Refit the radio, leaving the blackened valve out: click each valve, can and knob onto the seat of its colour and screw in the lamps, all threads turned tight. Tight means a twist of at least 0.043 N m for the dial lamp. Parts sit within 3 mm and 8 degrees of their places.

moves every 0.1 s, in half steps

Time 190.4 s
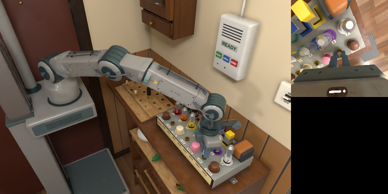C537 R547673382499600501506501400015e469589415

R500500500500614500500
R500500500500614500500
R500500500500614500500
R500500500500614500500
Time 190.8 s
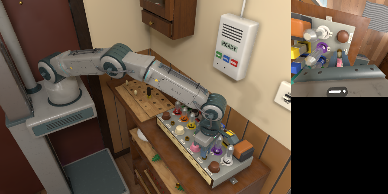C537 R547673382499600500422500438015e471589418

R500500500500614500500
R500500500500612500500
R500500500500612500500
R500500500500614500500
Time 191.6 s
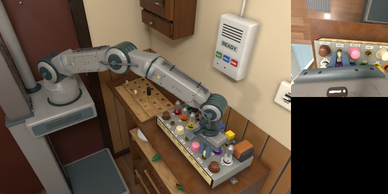C537 R547674382499600501448499585015e475589424

R500500500500614500500
R500500500500614500500
R500500500500606500500
R501500501500566500500
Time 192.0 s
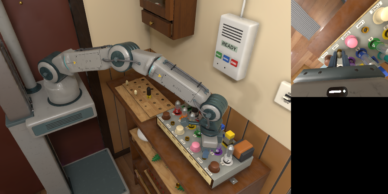C537 R547674382499600501524500597015e476590428

R500500500500524500500
hold
hold
R500500500500500500514
hold
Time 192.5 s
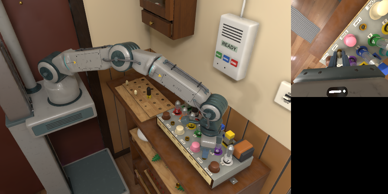C537 R547674382499600501528500596015e477590428

hold
hold
R500500500500492500500
R500500500500452500500
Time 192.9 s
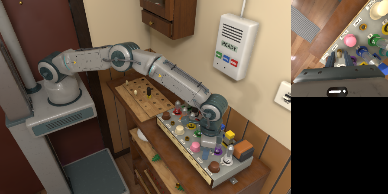C537 R547674382499600500527500596029e477590428

R500500500500410500500
R500498500500390500500
R500500500500386500500
R499500501500386500500
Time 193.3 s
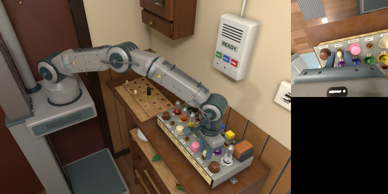C537 R547674382499600500453499588029e475589426

R499500501500386500500e487494480
R500498500500386500500
R501498499500388500500
R500500500500388500500
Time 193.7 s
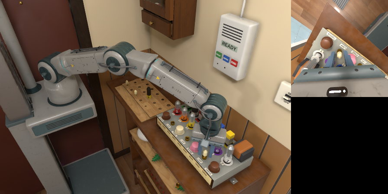C537 R547674382499600500403499523029e473588422

R500500500500386500500
R500500500500386500500
R500500500501386501500
R499500501501386501500
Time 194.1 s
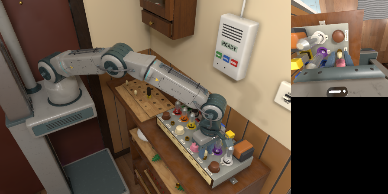C537 R547674382499600500413499452029e471589419

R500500500500386500500
R499500501500386500500
R499500501500386500500
R500500500500386500500
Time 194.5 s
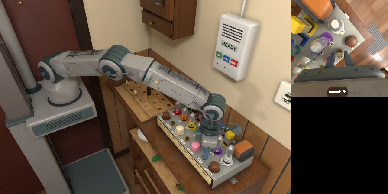C537 R547674382499600500479500402029e470589416

R500500500500388500500
R500500500500388500500e491508481
R500500500500386500500
R500500500500386500500
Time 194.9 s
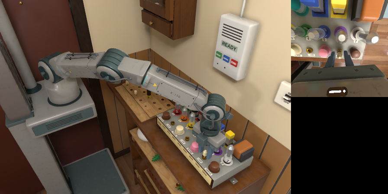C537 R547674382499600500568501426029e468591412

R500500500500386500500
R500500500500386500500
R500500500500394500500
R500500500500434500500
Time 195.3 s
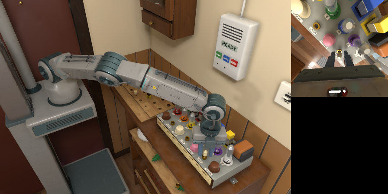C537 R547674382499600500600501500029e467592410

R499500501500476500500
hold
R500498500
R500500500500500500495
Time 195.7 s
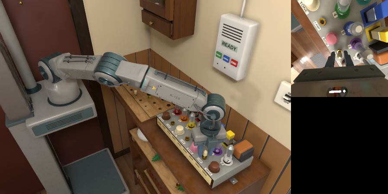C537 R547674382499600500599501511029e467592410

hold
R500500500500500500495
hold
R500500500500500500495
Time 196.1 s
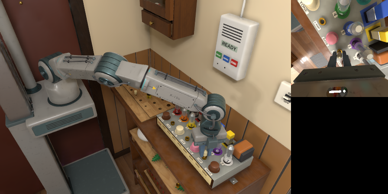C537 R547674382499600500599501511018e467592410

hold
R500500500500500500495
hold
R500500500500508500495
R500500500500548500500
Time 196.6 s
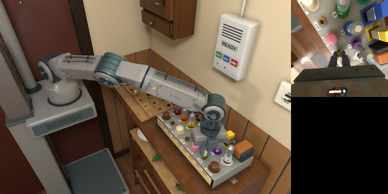C537 R547674382499600500599501510014e467592410

R500500500500590500500
R500500500500610500500
R500500500500614500500e504496507
R500500500500614500500
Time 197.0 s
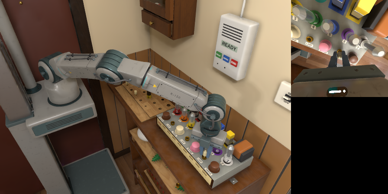C537 R547674382499600501579501439014e468591412

R500500500500614500500
R500500500499614501500
R500500500500614500500
R500500500500614500500
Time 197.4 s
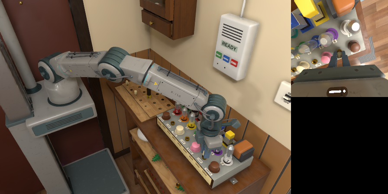C537 R547674382499600501506501400014e469590415

R500500500500612500500
R500500500499612501500
R500500500500614500500
R500500500500614500500
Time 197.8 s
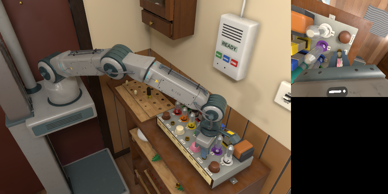C537 R547674382499600501429500429014e471589418

R500500500500614500500
R500500500499614501500e505500512
R500500500500614500500
R500500500500614500500
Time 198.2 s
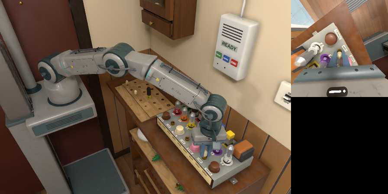C537 R547674382499600501400499507014e473589421

R500500500500614500500
R500500500500614500500
R500500500500614500500
R501500501500614500500
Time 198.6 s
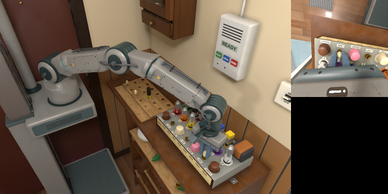C537 R547674382499600501439499579014e475589424

R501500501500614500500
R501500501500612500500
R500498500500606500500
R500498500500568500500
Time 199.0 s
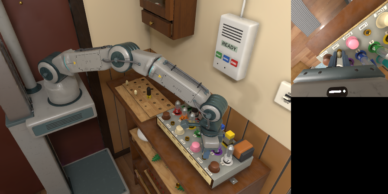C537 R547674382499600500516500599015e476590428

R499498501500526500500
hold
hold
hold
hold
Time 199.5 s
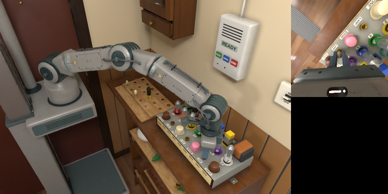C537 R547674382499600500527500596014e477590428

R499500501500518500500
R499500501500534500500
R500500500500526500500
hold
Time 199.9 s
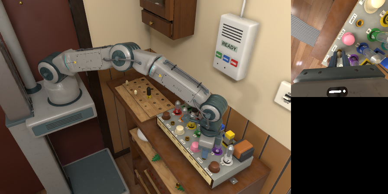C537 R547674382499600500542500591015e477590429

hold
R500500500500502500514
hold
hold
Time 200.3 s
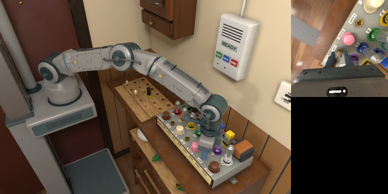C537 R547674382499600500543500590028e477590429

hold
R500494500
R499478501
R497456503500496500500
R492438512500478500500
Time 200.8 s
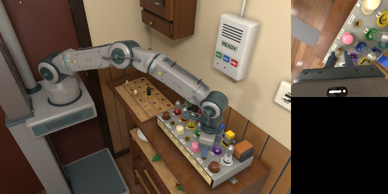C537 R547670382499600500542500591028e476587429

R485432528500458500500e478432515
R466450561500432500500
R448474591500412500500
R438492610500402500500
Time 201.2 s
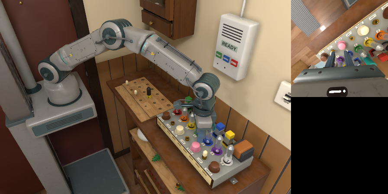C537 R540659394500600500496500600028e469568437

R437504612500402500500
R435512610500402503500
R435516610500402503500e452440525
R437516612501400501500
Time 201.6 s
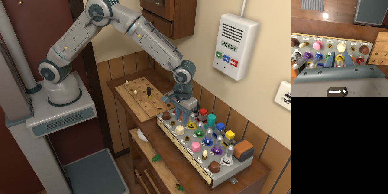C537 R526661418500600500429500571028e459551445

R435516610501402501500
R437518612501402501500
R437518612500402500500
R437518609500402500500
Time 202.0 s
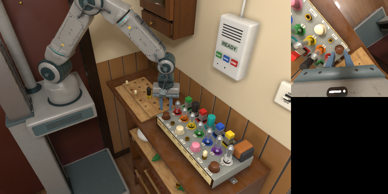C537 R512665442500600500400500504028e450543450

R437516609500402503500e477480516
R438516610500402503500e482484516
R438516610501402501500e488486522
R437518612501402501500e492490527
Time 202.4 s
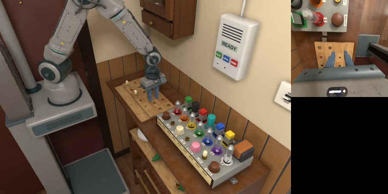C537 R499668466499600500424499435028e446539455

R437520612500402500500e497496530
R438522610500402500500
R440524609501404501500
R440530606501404501500
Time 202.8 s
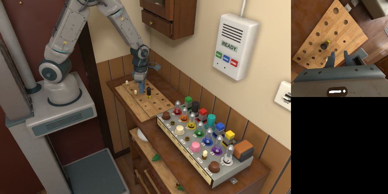C537 R485673490500600500487499401028e447539463

R443538598500406500500
R460540572500422500500
R477536540501444501500
R492522515501472501500
